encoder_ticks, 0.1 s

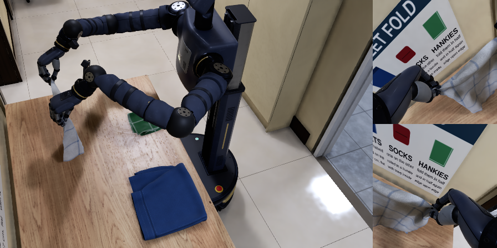R joints 78 18 -55 84 48 -78 52, 666 -8 1071, 10 27 -96, 98 11 13, 0, tips 17 44 124, 23 51 126, 8 50 127, -13 47 122, -27 48 109. L joints 108 49 -93 97 69 -68 51, 640 231 1098, 15 0 -99, -99 2 -15, 0, tips 13 -40 124, 22 -49 125, 2 -49 126, -12 -47 121, -27 -48 109. Torso joints 654. Base. Camera 552 1165 2046, -25 -62 -74, -95 31 6
2930,2251,1418,3002,2593,1156,2634,0,17,44,124,23,51,126,8,50,127,-13,47,122,-27,48,109,3273,2610,989,3149,2828,1274,2626,0,13,-40,124,22,-49,125,2,-49,126,-12,-47,121,-27,-48,109,654,0,0,2048

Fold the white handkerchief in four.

2996,2214,1395,2961,2586,1101,2597,0,20,73,108,19,32,117,5,38,120,-13,47,122,-27,48,109,3257,2620,987,3140,2820,1293,2614,0,20,-72,108,18,-29,116,5,-39,121,-12,-47,122,-27,-48,109,654,0,0,2048
